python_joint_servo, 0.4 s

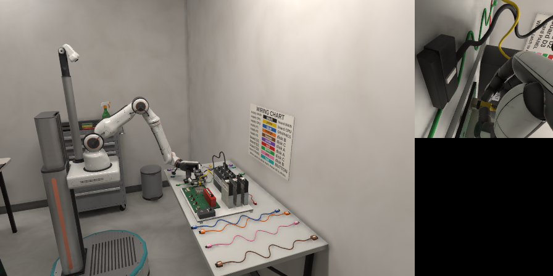R joints 2 49 113 69 -69 -62, 671 -229 37, 7 -87 -48, 99 2 10, 0, tips 21 53 154, 26 80 157, 9 64 89, -14 61 79, -31 60 72. Torso joints 535. Base. Camera 200 -1666 814, 33 90 -29, 94 -34 -1
arm.servo_j([0.041, 0.857, 1.968, 1.206, -1.207, -1.090])
arm.gripper.move(0.000)
arm.move_thumb(0.021, 0.053, 0.154)
arm.move_index(0.026, 0.080, 0.157)
arm.move_middle(0.009, 0.064, 0.089)
arm.move_ring(-0.014, 0.061, 0.079)
arm.move_little(-0.031, 0.060, 0.072)
torso.move(0.535)
base.move(0.000, 0.000, 0.000)

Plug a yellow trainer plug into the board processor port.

arm.servo_j([0.041, 0.884, 1.963, 1.201, -1.234, -1.054])
arm.move_thumb(0.026, 0.066, 0.147)
arm.move_index(0.029, 0.063, 0.147)
arm.move_ring(-0.015, 0.061, 0.079)
